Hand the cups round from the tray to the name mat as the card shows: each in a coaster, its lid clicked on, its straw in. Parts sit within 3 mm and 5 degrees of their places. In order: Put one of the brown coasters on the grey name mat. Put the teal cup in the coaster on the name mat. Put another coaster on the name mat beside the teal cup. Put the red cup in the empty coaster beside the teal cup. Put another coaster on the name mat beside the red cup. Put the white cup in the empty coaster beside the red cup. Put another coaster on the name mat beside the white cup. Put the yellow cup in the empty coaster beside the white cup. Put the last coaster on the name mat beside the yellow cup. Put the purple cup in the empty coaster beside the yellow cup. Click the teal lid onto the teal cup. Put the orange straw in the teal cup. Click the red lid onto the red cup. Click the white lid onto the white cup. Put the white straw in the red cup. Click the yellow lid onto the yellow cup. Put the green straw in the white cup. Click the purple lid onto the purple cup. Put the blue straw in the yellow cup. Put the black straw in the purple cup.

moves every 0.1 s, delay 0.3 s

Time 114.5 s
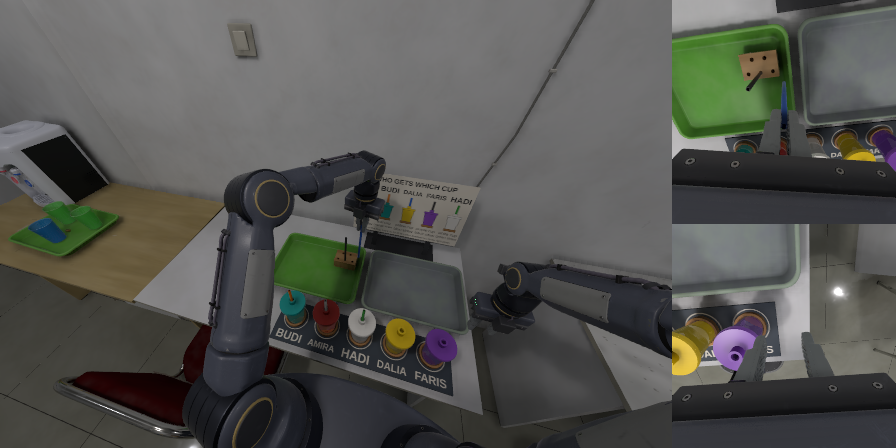C544 R602656309499600500596501473039e588543253 L525633372500600500587500452007e467558321

R547507509 L531490451499503500500
R540506508 L530490450499503500500
R530504506 L528490450500503500500
R517502503 L525490450500503500500
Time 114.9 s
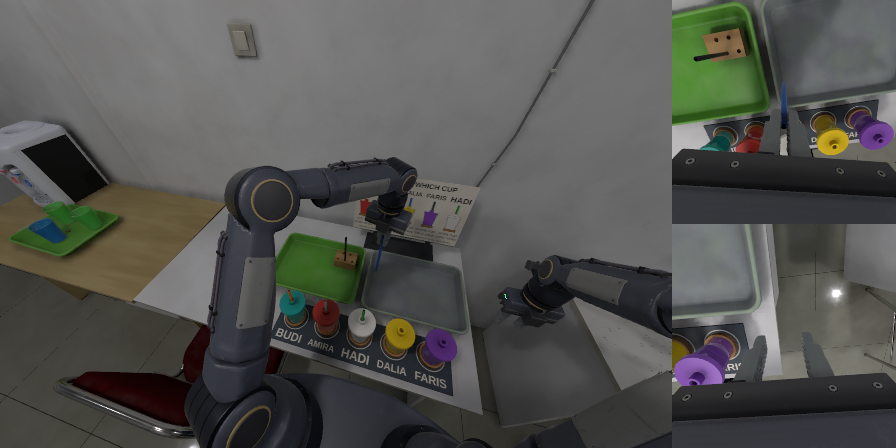C544 R620659312499600499596501473039e595548260 L537629355500600500586500449007e472553314

R507500501 L523491448500503499500
L516492448500503499500
L509492447500503500500
L499494455499502500500e496491488
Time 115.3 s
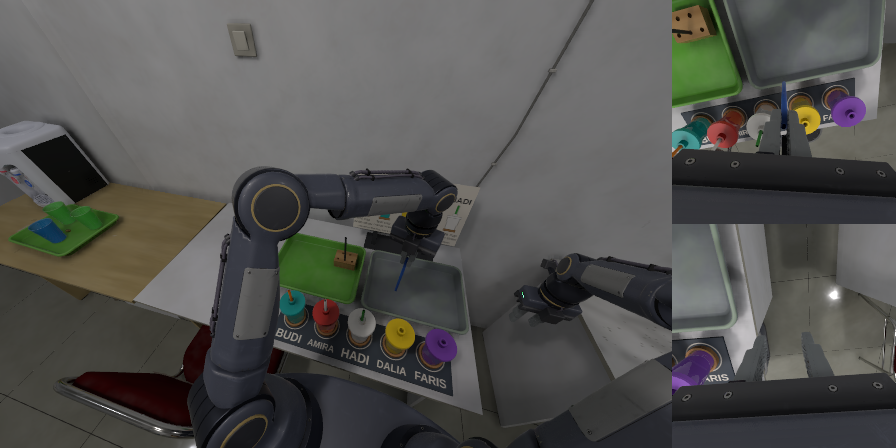C544 R629660314499600499596500473039e598552263 L548625334500600500583500445007e476549307

L490496468e489492492
L488499483499501500500
L493499492
L497499498
